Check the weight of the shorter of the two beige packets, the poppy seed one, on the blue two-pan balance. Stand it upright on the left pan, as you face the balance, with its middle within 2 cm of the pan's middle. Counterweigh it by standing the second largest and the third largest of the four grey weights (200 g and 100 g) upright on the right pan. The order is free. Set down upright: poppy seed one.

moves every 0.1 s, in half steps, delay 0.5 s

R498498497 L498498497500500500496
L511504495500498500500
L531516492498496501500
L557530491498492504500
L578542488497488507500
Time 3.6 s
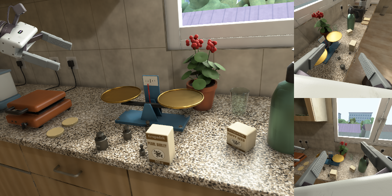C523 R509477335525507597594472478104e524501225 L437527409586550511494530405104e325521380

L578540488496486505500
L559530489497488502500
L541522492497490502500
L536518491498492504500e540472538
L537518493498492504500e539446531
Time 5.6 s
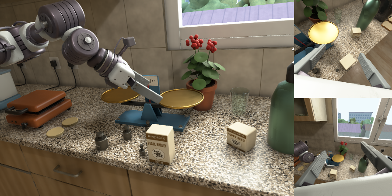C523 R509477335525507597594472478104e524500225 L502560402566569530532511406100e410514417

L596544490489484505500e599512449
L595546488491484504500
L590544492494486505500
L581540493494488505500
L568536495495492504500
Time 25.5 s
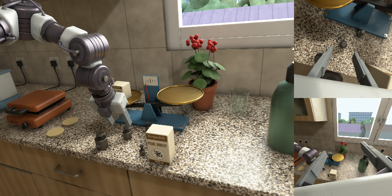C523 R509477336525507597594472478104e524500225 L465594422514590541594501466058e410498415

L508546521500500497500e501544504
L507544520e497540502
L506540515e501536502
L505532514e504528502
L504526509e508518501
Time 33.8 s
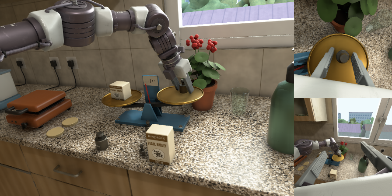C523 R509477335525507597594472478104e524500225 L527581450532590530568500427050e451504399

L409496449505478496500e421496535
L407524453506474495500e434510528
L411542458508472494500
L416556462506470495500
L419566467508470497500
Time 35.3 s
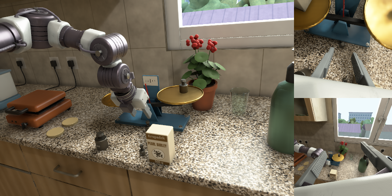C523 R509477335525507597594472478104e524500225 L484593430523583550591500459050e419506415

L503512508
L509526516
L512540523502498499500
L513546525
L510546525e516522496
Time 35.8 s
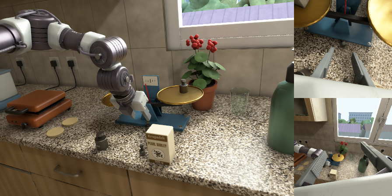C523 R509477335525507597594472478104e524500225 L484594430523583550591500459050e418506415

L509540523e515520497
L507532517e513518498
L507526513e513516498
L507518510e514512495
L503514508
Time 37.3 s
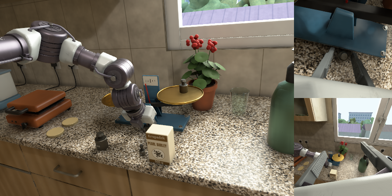C523 R509477335525507597594472478104e524500225 L489612441523583551591500459043e423515414

hold
hold
hold
hold
hold
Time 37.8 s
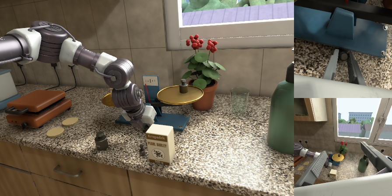C523 R509477335525507597594472478104e524500225 L489612441523583551591500459025e423515414

L500496497
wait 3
L496484491
L493468483
L491446474500502500500
L494430467500506500500
L501412464500512500500
L510398466500516500500
L525392477500520500500e493446497
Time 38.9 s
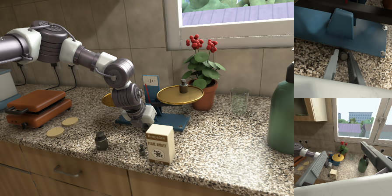C523 R509477336525507597594472478104e524500225 L489611440523583551591500459025e423515414

L541394488501524502500
L561402503501526502500
L573416516500524500500
L584436528500524500500
L586458537502522499500
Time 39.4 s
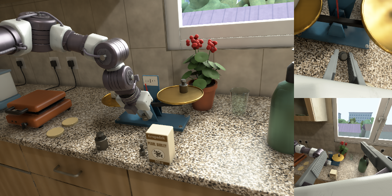C523 R509477335525507597594472478104e524500225 L489593433527583549588500452025e418507415

L575490535500516497500
L559514531500512497500
L536528519502508499500
L516532508
L503522500502502499500
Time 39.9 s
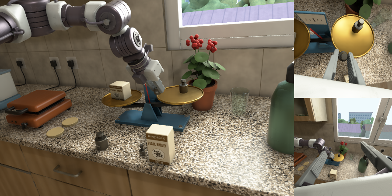C523 R509477335525507597594472478104e524500225 L505571436536584542576500435025e421496413

hold
hold
hold
L498508497
L498518497500498500500
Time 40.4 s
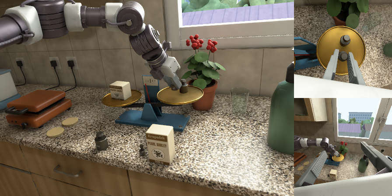C523 R509477336525507597594472478104e524500225 L518574443540583538569500427025e430499410

L496520498
L498514497
L498512497
L498510497
L498510497
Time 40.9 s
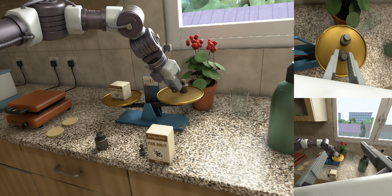C523 R509477335525507597594472478104e524500225 L518577443541583538568500427025e430501410

L498510497
L498512497e512502496
L498510497
L499504496500500500500
hold
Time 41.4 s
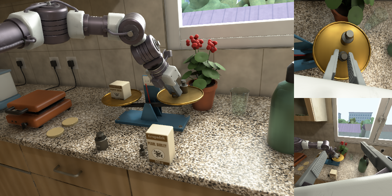C523 R509477335525507597594472478104e524500225 L518581443540583538569500428025e431503411

hold
hold
L498498497500500500519
hold
hold
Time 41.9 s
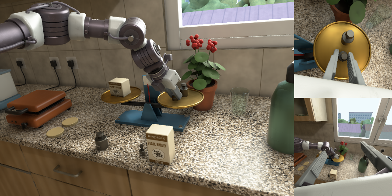C523 R509477335525507597594472478104e524500225 L518584443540583538569500428025e431503410

hold
hold
hold
hold
hold
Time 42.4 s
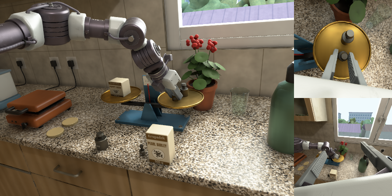C523 R509477335525507597594472478104e524500225 L518584443540583538569500428032e431503410

L491480491
L483462483
L474440474
L469428471500500500540
L469420468500500500540
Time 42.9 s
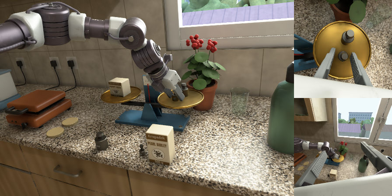C523 R509477335525507597594472478104e524500225 L518584443540583538569500428044e431503410

L471422469500500500540
L473430473500500500540
L478440476498500501540
L484454482500500503534
L488464487
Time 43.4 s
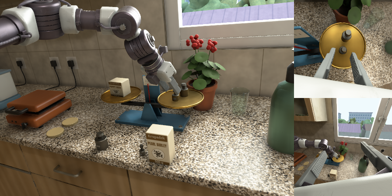C523 R509477335525507597594472478104e524500225 L513572438541583538569500428049e424497412

L493480490
L496492495
hold
hold
hold
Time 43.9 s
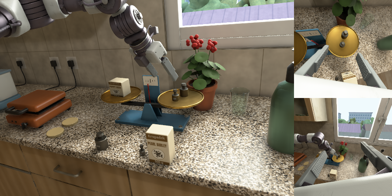C523 R509477335525507597594472478104e524500225 L508557433540583538569500427088e420491412

hold
hold
hold
hold
hold
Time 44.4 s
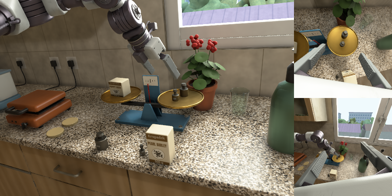C523 R509477336525507597594472478104e524500225 L507555432540583538569500427104e420490412

hold
hold
hold
hold
hold
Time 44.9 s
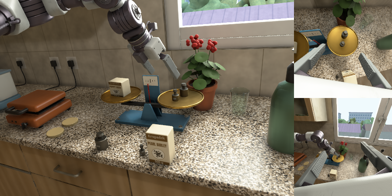C523 R509477335525507597594472478104e524500225 L507555432540583538569500428104e420490412

hold
hold
hold
hold
hold
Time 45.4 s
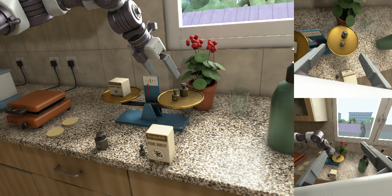C523 R509477335525507597594472478104e524500225 L507555432540583538569500427104e420490412

done
